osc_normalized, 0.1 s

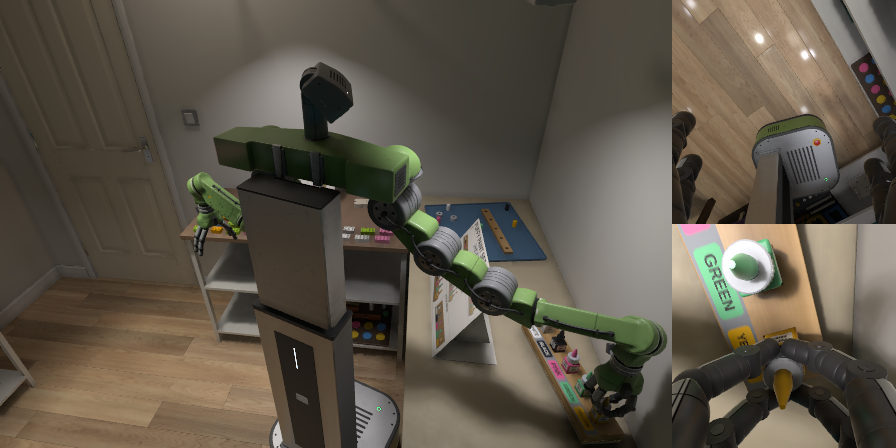R 44 -790 92, 0 1 -100, 28 -96 -1, 0, tips 19 -10 145, 18 6 144, -18 8 146, -18 -1 143. L 76 542 162, 0 0 -100, 96 -30 0, 126, tips 18 74 147, 18 -74 147, -18 -74 147, -18 74 147. Base. Camera -804 -566 1061, 72 45 -54, 50 -86 -5

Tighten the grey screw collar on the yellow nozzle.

[-0.001, 0.002, -0.001, 0.000, 0.000, 0.000, 1.00, 0.000, 0.000, 0.000, 0.000, 0.000, 0.000, 0.000, 0.000, 0.000, 0.000, 0.000, 0.000, 0.000, 0.002, -0.001, 0.000, 0.000, 0.000, -1.00, 0.000, 0.000, 0.000, 0.000, 0.000, 0.000, 0.000, 0.000, 0.000, 0.000, 0.000, 0.000, 0.000, 0.000, 0.000]
